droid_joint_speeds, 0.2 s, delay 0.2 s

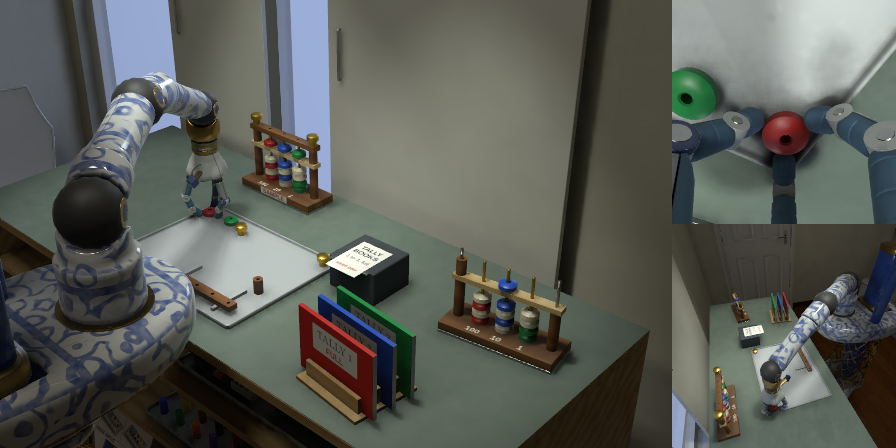R joints -44 76 -19 45 22 61 -64, 568 379 19, 0 1 -100, -3 100 1, 34, tips 0 -25 146, 22 13 146, -22 12 146. Torso joints 570. Base. Camera -576 -1165 1029, 62 62 -49, 70 -71 -1

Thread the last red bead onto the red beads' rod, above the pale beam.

[0.00, 0.00, 0.00, 0.00, 0.00, 0.00, 0.00, 0.89, 0.000, 0.004, -0.003, -0.011, -0.008, -0.008, 0.011, -0.008, -0.008, 0.000, 0.000, 0.000, 0.00]
